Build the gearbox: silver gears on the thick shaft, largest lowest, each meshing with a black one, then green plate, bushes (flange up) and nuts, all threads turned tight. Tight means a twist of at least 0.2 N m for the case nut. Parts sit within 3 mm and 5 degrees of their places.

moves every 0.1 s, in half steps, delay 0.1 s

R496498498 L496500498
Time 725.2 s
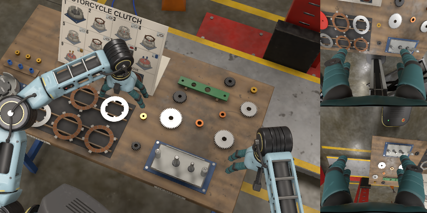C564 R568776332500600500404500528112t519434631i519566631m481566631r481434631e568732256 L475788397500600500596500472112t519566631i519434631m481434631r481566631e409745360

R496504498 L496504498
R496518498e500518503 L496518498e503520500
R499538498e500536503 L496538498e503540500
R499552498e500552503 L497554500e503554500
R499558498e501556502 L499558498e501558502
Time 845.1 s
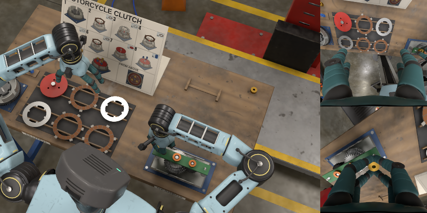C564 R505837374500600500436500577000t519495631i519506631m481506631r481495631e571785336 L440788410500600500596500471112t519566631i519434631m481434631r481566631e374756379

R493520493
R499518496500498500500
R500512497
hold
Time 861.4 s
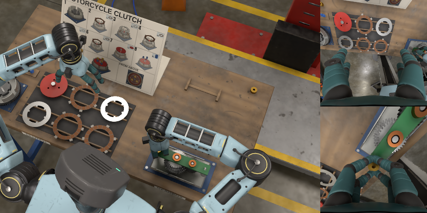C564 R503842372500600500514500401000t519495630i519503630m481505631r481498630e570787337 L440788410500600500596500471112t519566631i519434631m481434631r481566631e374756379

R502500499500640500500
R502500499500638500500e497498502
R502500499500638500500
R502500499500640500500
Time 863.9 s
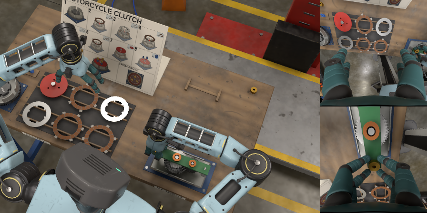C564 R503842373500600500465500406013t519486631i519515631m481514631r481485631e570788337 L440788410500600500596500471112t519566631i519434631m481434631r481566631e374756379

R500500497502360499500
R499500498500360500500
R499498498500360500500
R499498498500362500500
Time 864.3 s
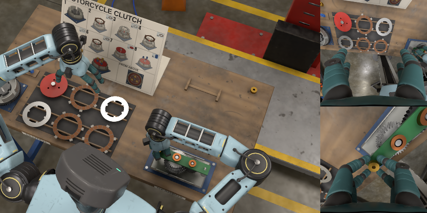C564 R503842372500600500545500411012t519486631i519514631m481514631r481485631e570787337 L440788410500600500596500471112t519566631i519434631m481434631r481566631e374756379

R500498497500362500500
R500500497500360500500e502496499
R500500497500360500500
R502500499500360500500
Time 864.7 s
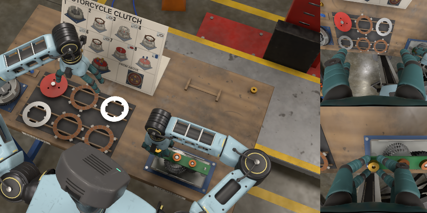C564 R503842373500600500596500473012t519486631i519514631m481514631r481485631e570788337 L440788410500600500596500471112t519566631i519434631m481434631r481566631e374756379

R500500500500360500500
R500498500500360500500
R499498498500360500500
R500498497500360500500
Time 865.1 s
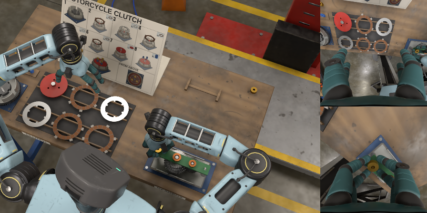C564 R503842373501600500585500553012t519486631i519514631m481514631r481485631e570787337 L440788410500600500596500471112t519566631i519434631m481434631r481566631e373756379

R500500497500360500500
R500500497500362500500e500496500
R500500497500362500500t500506500i500494500m500495500r500505500
R500500497500362500500
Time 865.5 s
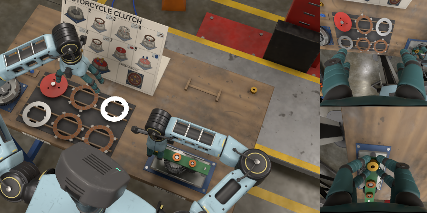C564 R503842373500600500518500598012t519486631i519514631m481514631r481485631e570787337 L440788410500600500596500471112t519566631i519434631m481434631r481566631e373756379

R499498498500360500500t500506500i500494500r500505500
R500498500500360500500t500504500i500494500m500495500r500505500
R502498499499386498500t500500499i500495500m500495500r500505500
R502500499499430498500m500495500r500505500
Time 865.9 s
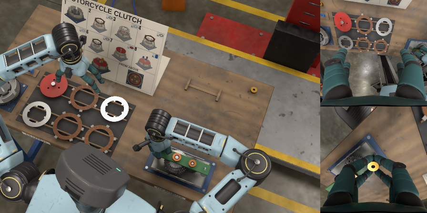C564 R502842373500600500440500580000t519493631i519508632m481510631r481490631e570787337 L440788410500600500596500471112t519566631i519434631m481434631r481566631e373756379

R502500499500472500500t500503499i500496498m500498499r500502499
Rt500507498i500491496m500494497r500506497
R502500499500526500500t500510497i500487493m500490494r500511494
R502500499500572500500t499510496i500486493m500489494r500512494e501492502
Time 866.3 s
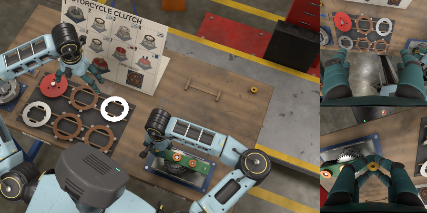C564 R502842373500600500419500558000t519493631i519507632m481506631r481493631e570787337 L440788410500600500596500471112t519566631i519434631m481434631r481566631e374756379

R502500499500612500500
R502500499500634500500i500486493
R502498499500640500500
R502498499500642500500
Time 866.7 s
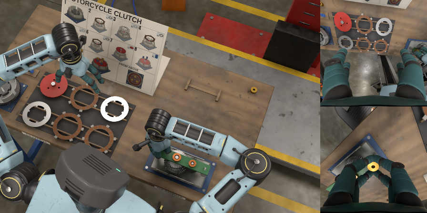C564 R503842373500600500450500586000t519495631i519506631m481506630r481494630e570787337 L440788410500600500596500471112t519566631i519434631m481434631r481566631e374756379

R502498499503642500500
R502500499503642500500
R502500499503642500500
R499500498500640500500e500496503
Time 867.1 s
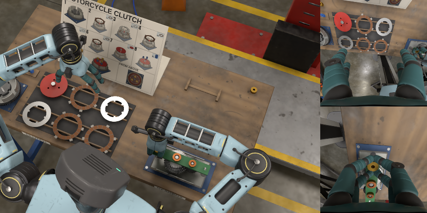C564 R503842373500600500530500595000t519495631i519506631m481506630r481494630e570787337 L440788410500600500596500471112t519566631i519434631m481434631r481566631e374756379

R499500498500640500500
R499498498500640500500
R499498498501640502500
R499498498501640502500
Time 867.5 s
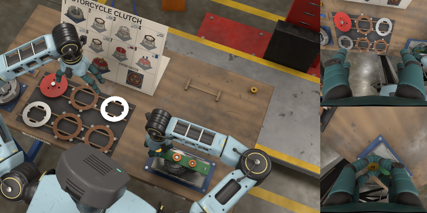C564 R503842372500600500595500532000t519495631i519506631m481506630r481494630e570787337 L440788410500600500596500471112t519566631i519434631m481434631r481566631e374756379

R498500501500640500500
R498500501500640500500
R498500501500640500500
R500498500500640500500e498496501
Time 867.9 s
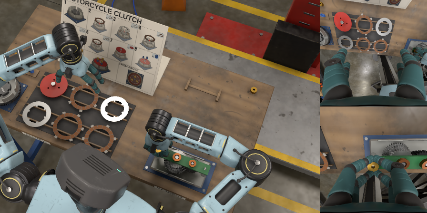C564 R503842372500600500588500452000t519495631i519506631m481506630r481495630e570788337 L440788410500600500596500471112t519566631i519434631m481434631r481566631e374756379

R500500500500640500500
R502498499500640500500
R502498499502640499500
R502498499500640500500
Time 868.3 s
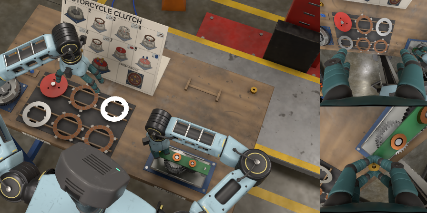C564 R503842373500600500534500406000t518497630i519504630m481505630r481497629e570787337 L440788410500600500596500471112t519566631i519434631m481434631r481566631e374756379

R500500500500640500500
R500500500500640500500
R500500500500640500500m500489495e500494503
R499498498500640500500
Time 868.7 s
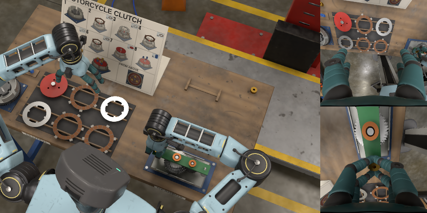C564 R503842373500600500445500417000t518497630i519503630m481506630r481497629e570788337 L440788410500600500596500471112t519566631i519434631m481434631r481566631e374756379

R500498500500640500500
R500498500500638500500
R500500500500614500500
R500498500501570502500
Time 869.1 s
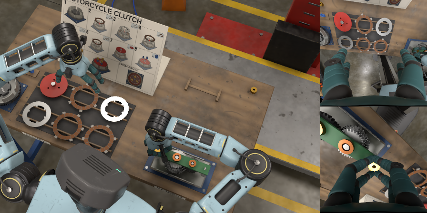C564 R503842372500600500401500484000t519497630i519503630m481506630r481497629e570787337 L440788410500600500596500471112t519566631i519434631m481434631r481566631e374756379

Rt500507497
R500498500500508500500
R500500500500502500500
hold
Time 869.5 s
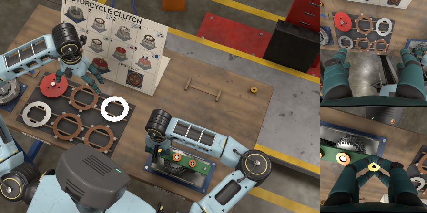C564 R503842372500600500401500515000t519496630i519503630m481507631r481496630e570788337 L440788410500600500596500471112t519566631i519434631m481434631r481566631e374756379

hold
R500498500500496500500
R500498500500488500500t500503498i500495497m500493496r500505497
R498500501500450500500t500495500i500504500m500501499r500497500
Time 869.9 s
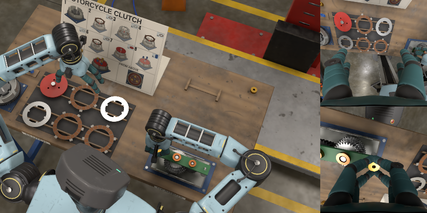C564 R503842372500600500401500516000t519496630i519503630m481507631r481495630e570788337 L440788410500600500596500471112t519566631i519434631m481434631r481566631e374756379

R500500500500406500500t500490501i500510501m500507500r500491501
R500498500500374500500t499489501i500511501m500507500
R500498500500362500500t499491501i500511501m500506501r500493501
R500500500500360500500t500496500i500508501e498496501
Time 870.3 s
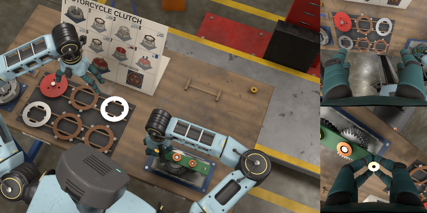C564 R503842373500600500404500473006t519488631i519510631m481511630r481489630e570788337 L440788410500600500596500471112t519566631i519434631m481434631r481566631e374756379

R499500498500360500500t500499500i500503500
R500500497502360499500t500501500i500499500
R499500496502360499500
R500500497502360499500
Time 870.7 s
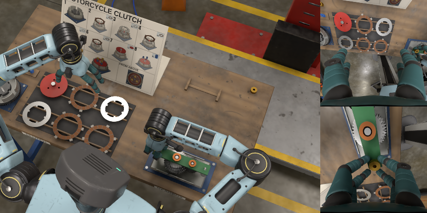C564 R503842373500600500455500411016t518485631i519516631m481514631r481486631e570788337 L440788410500600500596500471112t519566631i519434631m481434631r481566631e373756379

R500498497500360500500
R499498498500360500500
R499498498500360500500
R499500498500360500500e500492503
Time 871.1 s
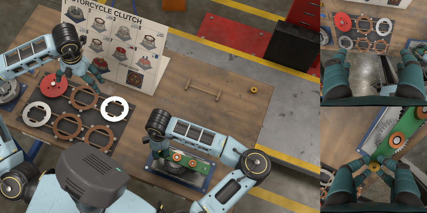C564 R503842373500600500536500407013t518485631i519515631m481514631r481486631e570788337 L440788410500600500596500471112t519566631i519434631m481434631r481566631e373756379

R500500497500360500500
R500500497500362500500
R500498497500362500500
R500498497500360500500
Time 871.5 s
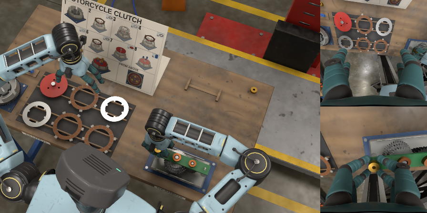C564 R503842373500600500593500463013t518485631i519515631m481514631r481485631e570787337 L440788410500600500596500471112t519566631i519434631m481434631r481566631e374756379

R502498499500360500500
R500498500500360500500
R500500500500362500500e498498501
R499500498500360500500
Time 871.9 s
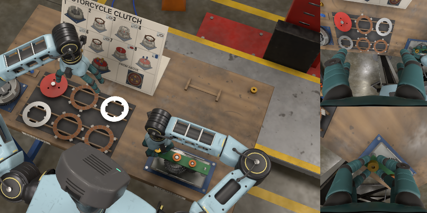C564 R503842373500600500594500534013t518485631i519515631m481514631r481485631e570788337 L440788410500600500596500471112t519566631i519434631m481434631r481566631e374756379

R500500497500360500500
R500500497500360500500
R500498497500360500500t500505500i500495500m500495500r500504500
R499498498500360500500
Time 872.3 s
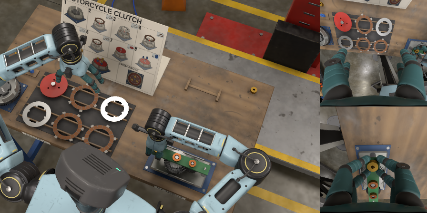C564 R503842373500600500529500596013t518485631i519515631m481514631r481485631e570787337 L440788410500600500596500471112t519566631i519434631m481434631r481566631e373756379

R499500498500360500500t500505500i500495500m500495500r500504500e501492502
R499500498500362500500t500501500i500495500m500495500r500504500
R502500499500370500500t500499500i500495500m500495500r500504500
R502498499499408498500i500495500m500495500r500504500
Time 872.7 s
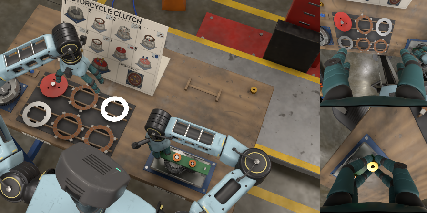C564 R502842373500600500458500591003t518490631i519510631m481509631r481489631e570787337 L440788410500600500596500471112t519566631i519434631m481434631r481566631e374756379

Rr500505500
R502500499500486500500t500501499i500498499m500498499r500501499
R502500499500508500500t500505498i500493496m500494496r500506497
R503500498500548500500t500508497i500488494m500489494r500510495
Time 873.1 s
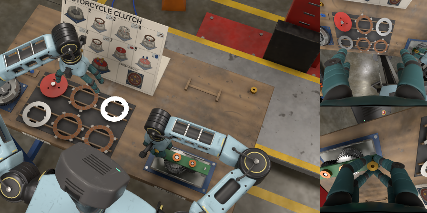C564 R502842373500600500419500559002t519489631i519507632m481506632r481492631e570786337 L440788410500600500596500471112t519566631i519434631m481434631r481566631e374756379

R503500498500592500500t500509496i500487493m500487493r500512494
R502498499500624500500t500507497m500488494
R502498499501638502500
R500498500501642502500
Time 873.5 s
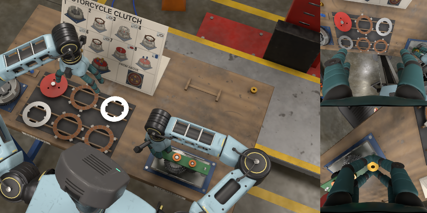C564 R502842373500600500449500586000t519492630i519504630m481505630r481493630e570787337 L440788410500600500596500471112t519566631i519434631m481434631r481566631e374756379

R502498499502642499500i500492496
R500498497500642500500e497498502
R499498498500640500500
R499498498501640502500
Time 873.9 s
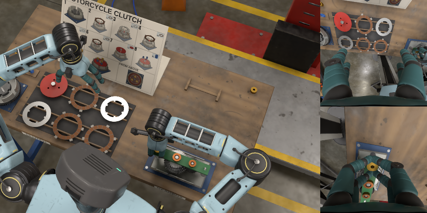C564 R503842373500600500530500595000t519493630i519501629m481502629r481495630e570788337 L440788410500600500596500471112t519566631i519434631m481434631r481566631e374756379

R499498498503640500500
R497498500502640499500
R497500500500640500500e500494503
R497500500500640500500
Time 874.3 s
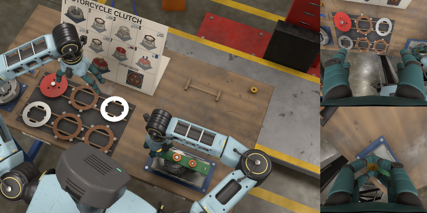C564 R503842373500600500591500542000t519492630i519502629m481503630r481495629e570788337 L440788410500600500596500471112t519566631i519434631m481434631r481566631e373756379

R498498501500640500500
R498498501500640500500
R498498501500640500500
R500500503502640499500
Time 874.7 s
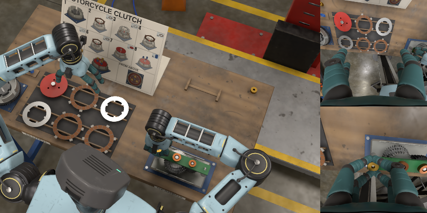C564 R503842372500600500592500462000t519492630i519503629m481504630r481496629e570787337 L440788410500600500596500471112t519566631i519434631m481434631r481566631e374756379

R500500503502640499500
R500500503502640499500
R500500503501640502500
R501500502501640502500
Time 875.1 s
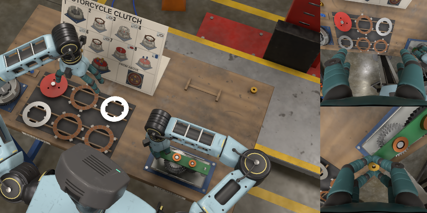C564 R503842372500600500534500406000t519492630i519503629m481505631r481496629e570788337 L440788410500600500596500471112t519566631i519434631m481434631r481566631e374756379

R500500500500640500500t500502500i500499500m500495498r500501500e498498501
R500498497500640500500t500501500m500498499r500498501 Le500502503
R498498497500640500500m500498499r500498500
R498500497500640500500m500497498e497502502
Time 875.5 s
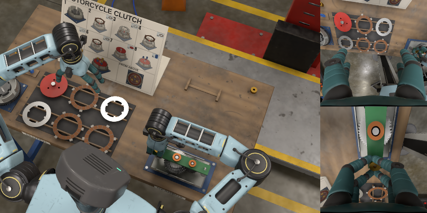C564 R503842373500600500454500411000t519491631i519503630m481506631r481495630e570788337 L440788410500600500596500471112t519566631i519434631m481434631r481566631e373756379

R496500498500640500500
R497500500500640500500i500500499r500501499
R496500501500632500500
R497500502500594500500r500502499e500496503
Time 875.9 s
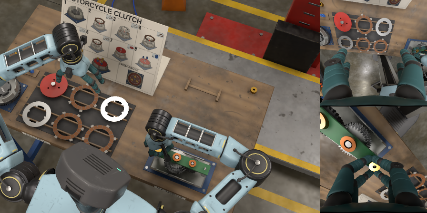C564 R503842372500600500403500474000t519490631i519503629m481507631r481493629e570788337 L440788410500600500596500471112t519566631i519434631m481434631r481566631e373756380

Rt500502499
Rm500496499r500502500
hold
Rt500505498i500495498m500491497r500507498
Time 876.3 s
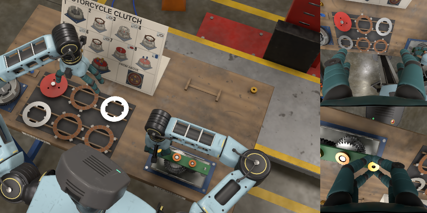C564 R503842372500600500401500515000t519490631i519503629m481506630r481493629e570788337 L440788410500600500596500471112t519566631i519434631m481434631r481566631e374757379

Rt500508496i500491496m500487494r500511495
Rt500507497i500493497m500489495r500509496
Rt500501499i500501500m500498498r500502499
R501498502500480500500t500496501i500509502m500506500r500495501
R501498502500450500500t500495501i500511502m500509500r500493501
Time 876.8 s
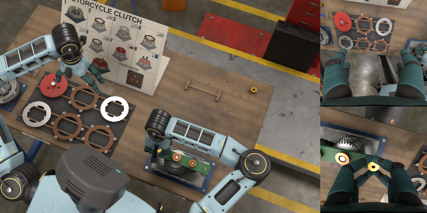C564 R503842372500600500401500515000t519491630i519503629m481505631r481493630e570788337 L440788410500600500596500471112t519566631i519434631m481434631r481566631e374757380

R498498501500420500500i500513502m500508501r500493501
R498500501500404500500i500511502
R499500498500398500500i500508501
R500500497500396500500i500502500
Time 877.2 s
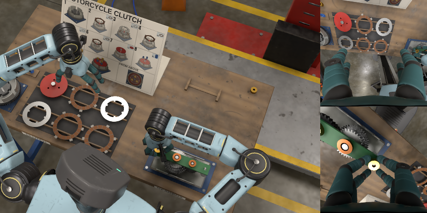C564 R503842373500600500404500471013t519486631i519516631m481513631r481486631e570788337 L440788411500600500596500471112t519566631i519434631m481434631r481566631e374757380

R500498497500414500500t500489500i500508500m500510500r500491500
R499498498501448502500t499487500i500506500r500491500
R495500503
R490500507t500497500
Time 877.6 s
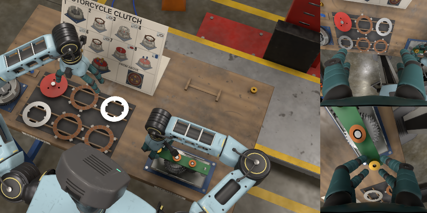C564 R503842373500600500426500433027t519479631i519521631m481520631r481480631e570788337 L440788410500600500596500471112t519566631i519434631m481434631r481566631e374757379

R488500511t500501500
R485498513502500499500
R487498512
R489498508
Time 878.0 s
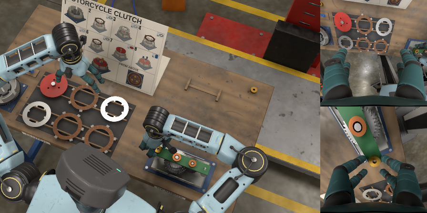C564 R500842375500600500427500431032t518476631i519524631m481524631r481477631e568788339 L440788410500600500596500471112t519566631i519434631m481434631r481566631e374757379

hold
R498500501
hold
Rt500505500i500494500m500495500r500505500
hold
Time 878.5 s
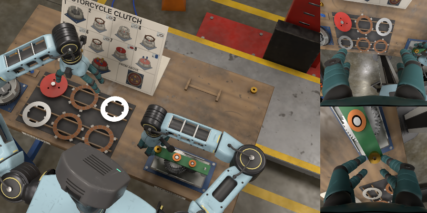C564 R499842376500600500427500431031t518476631i519524631m481524631r481477631e567788340 L440788410500600500596500471112t519566631i519434631m481434631r481566631e374757379

Rt500505500i500499500m500495500r500505500
Rt500505500m500495500r500505500
R502500499t500505500i500500499m500495500r500505500
Rt500501500m500495500r500505500
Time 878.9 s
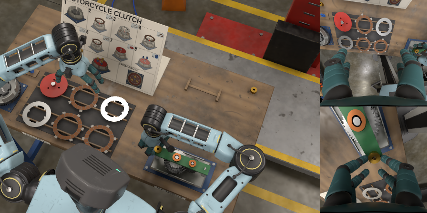C564 R499842376500600500427500431025t518482631i519523632m481518631r481482631e567788340 L440788410500600500596500471112t519566631i519434631m481434631r481566631e374757379

Rt500499500m500495500r500505500
Rm500495500r500505500
Rm500495500r500505500
Rm500495500r500505500
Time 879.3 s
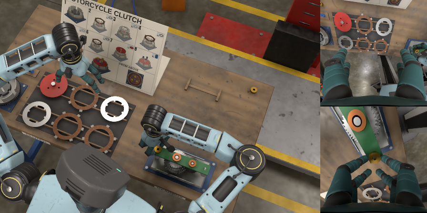C564 R499842376500600500427500431025t518482631i519523631m481512631r481488631e567788340 L440788410500600500596500471112t519566631i519434631m481434631r481566631e374757379

Rm500495500r500505500
Rm500495500r500505500
Rt500504499i500495499m500495498r500504498
Rt500515494i500479492m500481489r500518489
Rt500503500i500495500m500497500r500503500
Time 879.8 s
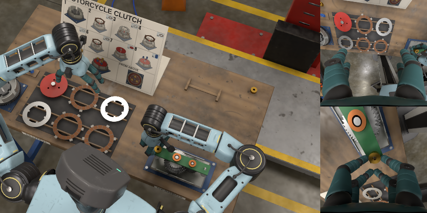C564 R499842376500600500427500431024t518482631i519522631m481507631r481493631e567788340 L440788410500600500596500471112t519566631i519434631m481434631r481566631e374757379

Rt500511496i500483494m500483491r500517492
Rt500522489i500466482m500468477r500532478
Rt500532480i500455468m500458460r500542461
R502498499500508500500m500458461
R504498499500522500500i500455468
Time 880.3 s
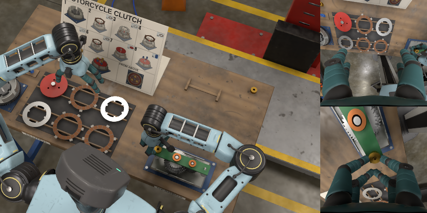C564 R499842377500600501427500431018t518486630i519519630m481505630r481496630e567788340 L440788410500600500596500471112t519566631i519434631m481434631r481566631e374757379

R506498498500536500500t501529483
R507498500500542500500
R507498500500546500500e503494498
R506498498500546500500
